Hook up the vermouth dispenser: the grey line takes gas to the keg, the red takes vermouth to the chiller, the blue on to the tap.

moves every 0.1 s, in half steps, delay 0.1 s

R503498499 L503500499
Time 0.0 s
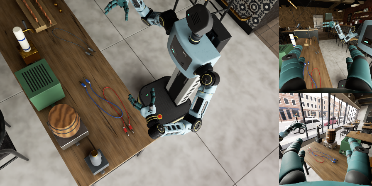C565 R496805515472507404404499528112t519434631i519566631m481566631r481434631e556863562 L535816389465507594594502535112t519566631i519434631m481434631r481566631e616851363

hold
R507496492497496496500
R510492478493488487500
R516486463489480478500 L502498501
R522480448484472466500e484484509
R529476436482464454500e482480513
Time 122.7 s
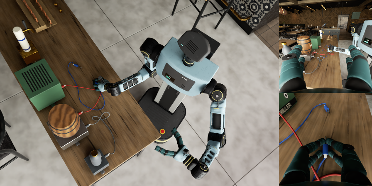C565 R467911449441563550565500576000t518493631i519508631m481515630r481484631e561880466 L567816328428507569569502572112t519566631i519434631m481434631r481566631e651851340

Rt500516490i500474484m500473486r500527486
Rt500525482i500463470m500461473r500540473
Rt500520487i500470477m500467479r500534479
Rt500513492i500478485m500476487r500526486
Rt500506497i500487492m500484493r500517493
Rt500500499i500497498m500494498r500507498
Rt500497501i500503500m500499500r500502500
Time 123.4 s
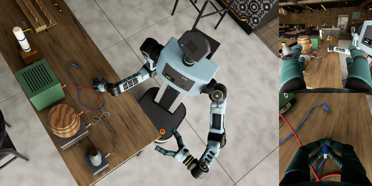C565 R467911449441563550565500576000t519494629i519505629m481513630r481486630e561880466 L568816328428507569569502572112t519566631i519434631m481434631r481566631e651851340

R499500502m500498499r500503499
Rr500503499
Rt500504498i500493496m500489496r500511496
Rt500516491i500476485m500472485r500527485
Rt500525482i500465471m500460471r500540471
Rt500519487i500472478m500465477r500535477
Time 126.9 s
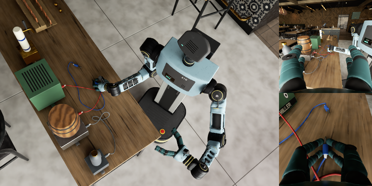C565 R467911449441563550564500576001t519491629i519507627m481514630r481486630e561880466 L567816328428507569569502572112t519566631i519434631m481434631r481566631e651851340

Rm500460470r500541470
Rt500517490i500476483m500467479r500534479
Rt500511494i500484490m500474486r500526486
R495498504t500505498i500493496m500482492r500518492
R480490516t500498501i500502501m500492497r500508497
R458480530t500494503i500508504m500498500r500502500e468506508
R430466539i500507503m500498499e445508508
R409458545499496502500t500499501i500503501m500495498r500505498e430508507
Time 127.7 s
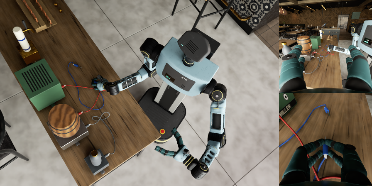C565 R464910451441563550565500576000t519491628i519506627m481514630r481486630e559881467 L568816328428507569569502572112t519566631i519434631m481434631r481566631e651851340

R395456540499488502500t500514494i500482490m500477489r500523489e424504513
R397460532500476500500t500525485i500467476m500463476r500537476e430500523
R412466522500464500500t500526483i500465472m500459470r500541470e447494537
R430472516499456502500t500520487i500472479m500464475r500537475e466492550
R445478513499454502500t500513492i500480487m500471483r500530483e477490558
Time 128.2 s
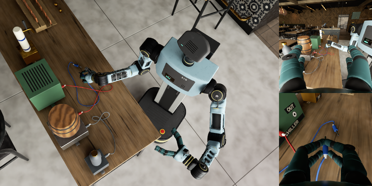C565 R442901459436563543555500583000t519494627i519504626m481513630r481487630e544882471 L567816328428507569569502572112t519566631i519434631m481434631r481566631e651851340

R453482511499452502500t500507496i500488493m500479489r500521489
R456486510499452502500t500501500i500497499m500488495r500512495
R458488509499452502500t500495502i500507503m500498499r500503499
R462490511500452500500t500495502i500508503r500502499
R465490513498452499500
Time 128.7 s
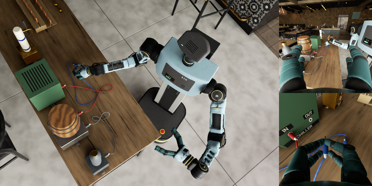C565 R430898461424563518523500597000t519492629i519505626m481514630r481486630e539879484 L567816328428507569569502572112t519566631i519434631m481434631r481566631e651851340

R467492514498452499500t500506497i500492496m500486494r500514494e476462576
R470492513497452501500t500519490i500473484m500470483r500531483e474456577
R473494515499452502500t500528482i500463471m500459470r500541470e472452576
R475496516500452500500t500522485i500469475m500461471r500540471e471448573
R477498517500452500500t500516490i500477483m500467479r500533479e468442569
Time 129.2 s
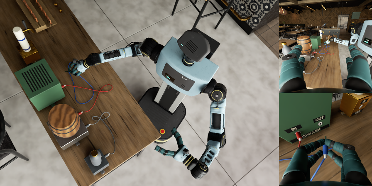C565 R423896462423563490487500599000t519494627i519503626m481513630r481487630e534871499 L567816328428507569569502572112t519566631i519434631m481434631r481566631e651851340

R480498516498452499500t500510494i500485490m500475486r500525486e465436563
R480500516498454499500t500504498i500493496m500483492r500517492e462432557
R477504517498456499500t500498501i500503501m500493497r500508497
R468514517500464500500t500494503i500508504m500498500r500502500
R463520514499474502500i500508503
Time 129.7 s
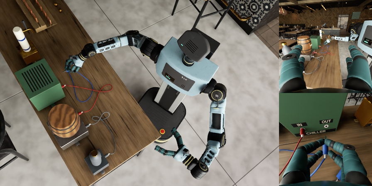C565 R417896465432564463453500588000t519492628i519505626m481513630r481486630e526857513 L567816328428507569569502572112t519566631i519434631m481434631r481566631e651851340

R465524506499486502500t500499501i500502501m500495498r500505498
R471520498t500514494i500482490m500477489r500523489
R486512497500498500500t500525485i500466476m500463476r500537475
Rt500526483i500465472m500460470r500541469
Rt500520487i500473479m500464475r500537474
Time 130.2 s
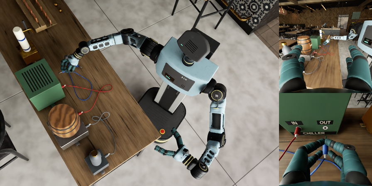C565 R410901466437563455443501582000t519494628i519504626m481513630r481486630e518854511 L567816328428507569569502572112t519566631i519434631m481434631r481566631e651851340

Rt500514492i500480487m500471483r500530483
Rt500508496i500489493m500479489r500522489
Rt500501499i500497499m500488495r500513495
Rt500495502i500507503m500498499r500503499
R503496499t500495502i500507503m500498499r500502499
Rm500498499r500503499
Rt500506497i500492496m500486494r500515494
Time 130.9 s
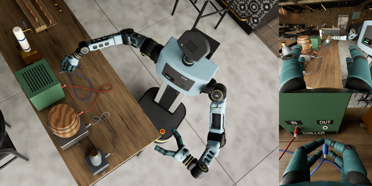C565 R410901466437563455443501582002t519490629i519508628m481514630r481485631e518854511 L567816328428507569569502572112t519566631i519434631m481434631r481566631e651851340

Rt500519489i500474483m500470483r500531482
Rt500527482i500463470m500459470r500541469
Rt500520488i500472479m500464475r500537475
Rt500514493i500480487m500471483r500530483
Rt500507497i500489494m500479490r500521490
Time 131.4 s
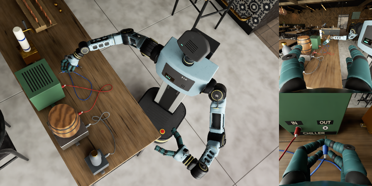C565 R410901466437563455443501582000t519493627i519504626m481513630r481486630e518854511 L567816328428507569569502572112t519566631i519434631m481434631r481566631e651851340

Rt500501500i500498499m500488495r500512495
Rt500495502i500507503m500498499r500503499
Rt500495502i500508503m500498499r500502499
Rt500496502r500503499
Rt500506497i500492496m500486494r500514494
Rt500519489i500473483m500470483r500531482
R501498498t500528482i500463470m500459470r500541469
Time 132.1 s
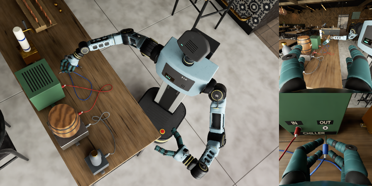C565 R410901466437563455443501582004t519490629i519510628m481514630r481485630e518854511 L567816328428507569569502572112t519566631i519434631m481434631r481566631e651851340

R495498493502500497500t500520487i500472478m500463474r500538474
R486498488506498494500t500514492i500480486m500471482r500530482
R478498486507498492500t500508496i500488493m500479489r500522489
R478498486507498492500t500501500i500497499m500488495r500514495
R480496487507498492500t500495503i500506503m500497499r500504499
